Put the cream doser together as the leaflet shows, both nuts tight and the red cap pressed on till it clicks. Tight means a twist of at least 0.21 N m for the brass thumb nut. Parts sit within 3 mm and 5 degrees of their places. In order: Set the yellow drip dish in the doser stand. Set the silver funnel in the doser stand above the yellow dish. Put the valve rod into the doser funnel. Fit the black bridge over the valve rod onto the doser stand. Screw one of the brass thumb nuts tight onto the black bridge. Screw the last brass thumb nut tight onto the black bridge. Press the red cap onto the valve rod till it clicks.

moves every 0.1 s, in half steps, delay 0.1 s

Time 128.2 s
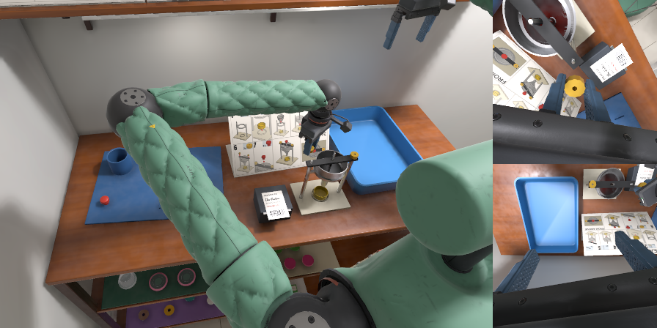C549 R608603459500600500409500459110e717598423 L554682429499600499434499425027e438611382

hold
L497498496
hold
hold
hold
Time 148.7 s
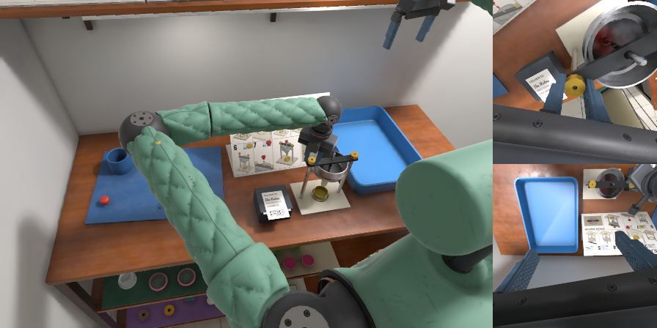C549 R608603458500600500409500459110e717598423 L557694427500600500586500449027e438629386

L500498498500562500500
L500498498500522500500
hold
hold
L500498498500500500510
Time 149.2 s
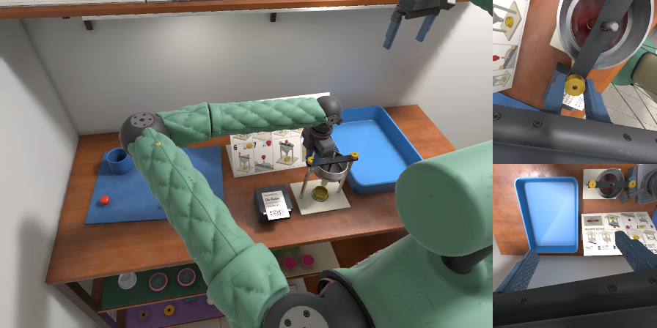C549 R608603458500600500409500459110e717598423 L557694427500600500542500409027e438631386

hold
hold
L499498496500498500500
L499496496500490500500e505498503
L499496496502452500500e505498503
L499496496502412500500
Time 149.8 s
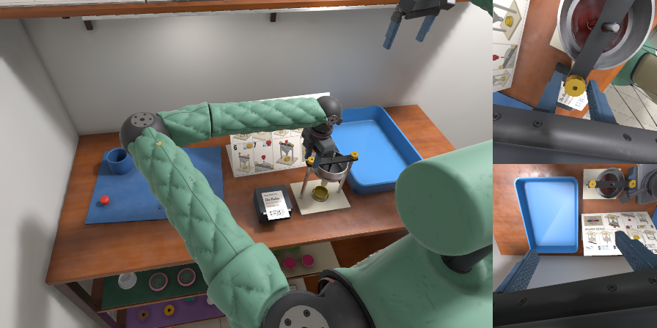C549 R608603459500600500409500459110e717598423 L557694428500600499544500410037e438630386

L499498496500394500500e505498503
L499498496500392500500
L500496498500390500500
L498496498500388500500e505498503
L497498496500390500500
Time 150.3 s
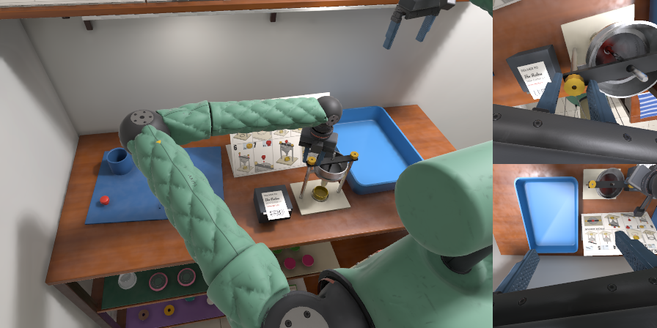C549 R608603459500600500409500459110e717599423 L557694427500600500599500483037e439629386

L499496496500390500500
L499498496500388500500e505496503
L500498498500388500500
L500496498502390500500
L499498496500390500500
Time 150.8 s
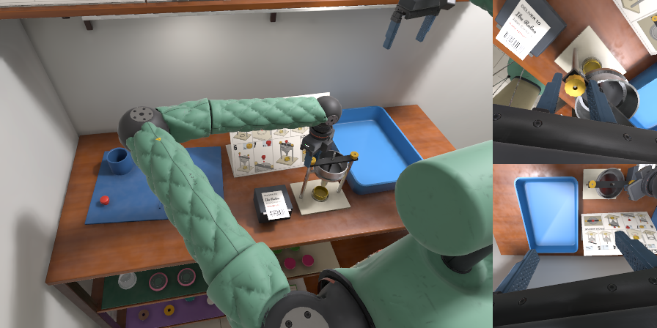C549 R608603458500600500409500459110e717598423 L557694427500600500564500577037e439626386

L499496496500392500500e507498505
L500498498500388500500
L500496498500388500500e505492503
L499498496500388500500
L499496496500390500500
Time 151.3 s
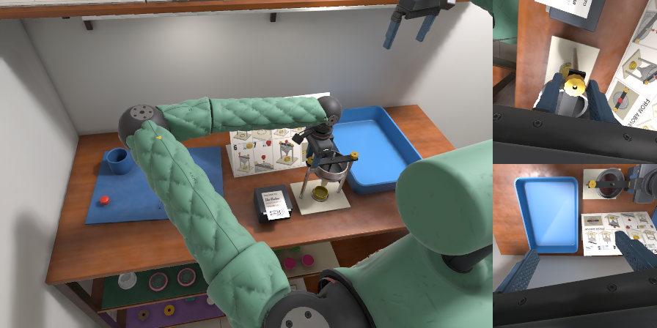C549 R608603458500600500409500459110e717598423 L557694427500600500467500594037e439624386

L499498496500390500500e505496503
L498496498500390500500
L500496498500390500500e505494503
L499498496500390500500
L499498496500390500500e505494503
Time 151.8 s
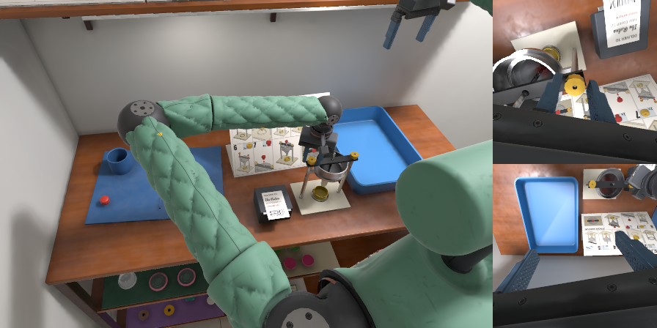C549 R608603458500600500409500459110e717598423 L557694428500600500402500518037e440621386

L499498496500388500500
L500496498500390500500
L500496498502392500500e502496502
L498496498502392500500
L499496496500388500500e507490503
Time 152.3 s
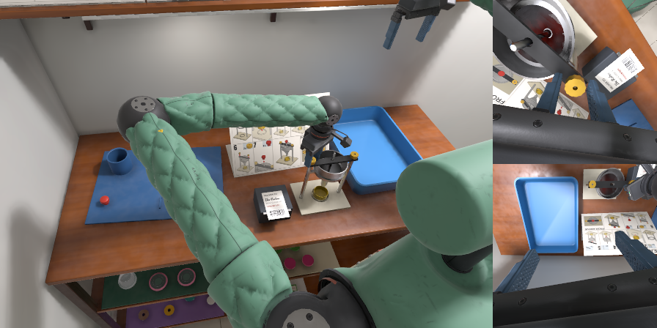C549 R608603458500600500409500459110e717598423 L557694427500600499427499432037e440618386

L499498496500396500500
L499498496500434500500
hold
hold
L500496498502500500464
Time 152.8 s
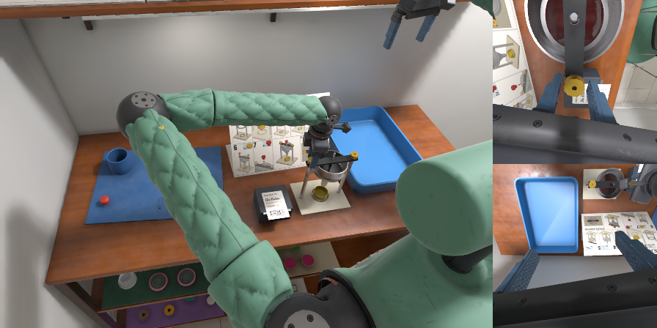C549 R608603458500600500409500459110e717598423 L557694427500600499498499400037e441616385

hold
L499496496500500500500
hold
L499498496500508500500
L499498496500546500500e501512504
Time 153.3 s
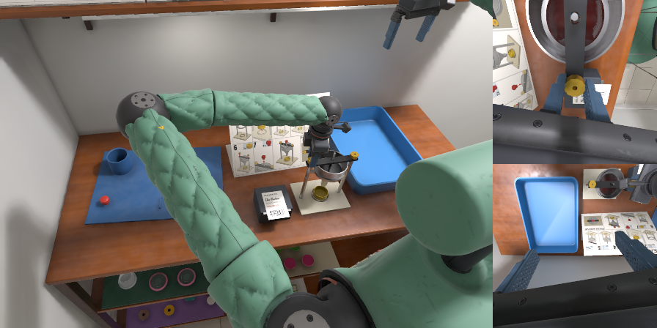C549 R608603458500600500409500459110e717598423 L557694427500600500499500400027e440615385

L499498496500588500500
L499498496500606500500e503518506
L499498496500612500500
L500498498500612500500
L500498498500610500500e503520506
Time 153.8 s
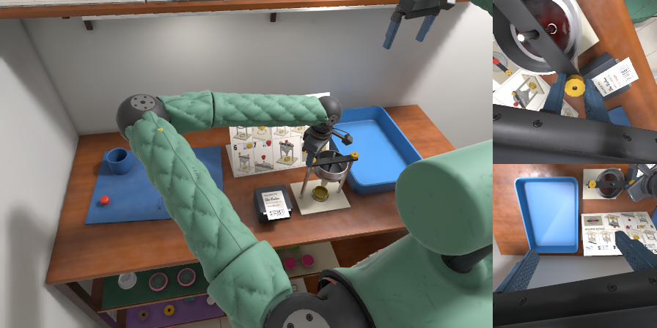C549 R608603458500600500409500459110e717598423 L557694427500600500439500421027e440618386

L500498498500610500500
L500498498500614500500
L500498498500612500500e503518506
L500498498500608500500
L500498498500610500500
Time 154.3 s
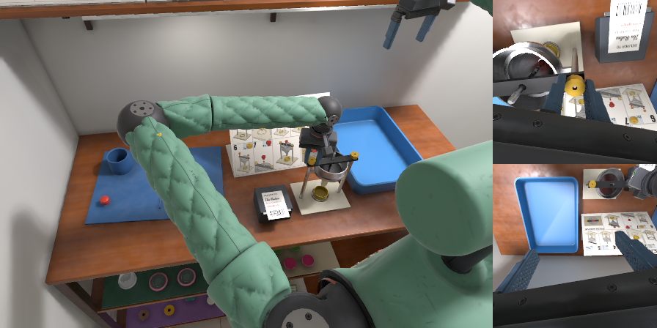C549 R608603458500600500409500459110e717598423 L557694427500600500403500524027e439622386

L500498498500612500500e505516505
L500498498500612500500
L500498498500612500500
L500498498500612500500e505516505
L500498498500610500500
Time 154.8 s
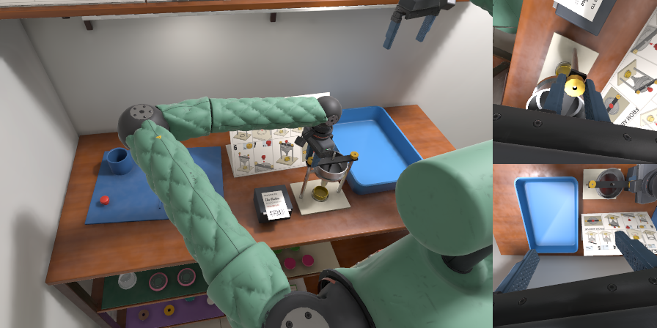C549 R608603458500600500409500459110e717598423 L557694427500600500471500596027e439625386

L502498498500612500500
L501498496500612500500e505514505
L501498496500610500500
L499498496500612500500e503514504
L499498496500612500500
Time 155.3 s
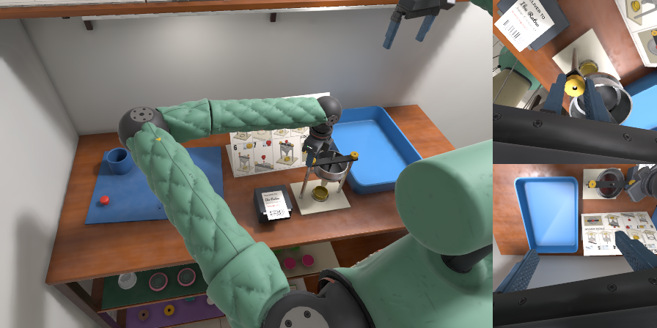C549 R608603459500600500409500459110e717598423 L557694428500600500568500573027e439627386

L499498496500612500500e503514504
L499498496500612500500
L499498496500612500500e507510505
L499498496500610500500
L499498496500610500500
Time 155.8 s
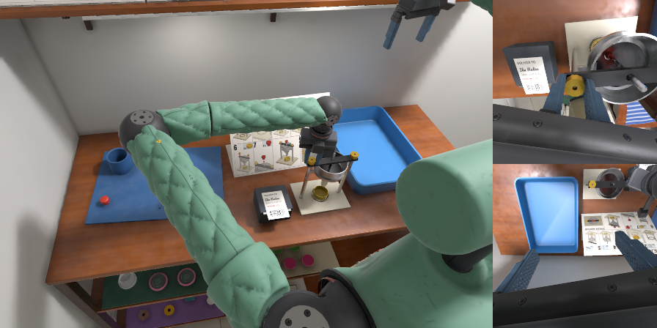C549 R608603458500600500409500459110e717598423 L557694428500600500598500478027e438629386

L499498496500610500500e503510504
L499498496500604500500
L499498496500564500500
L499498496500522500500
hold
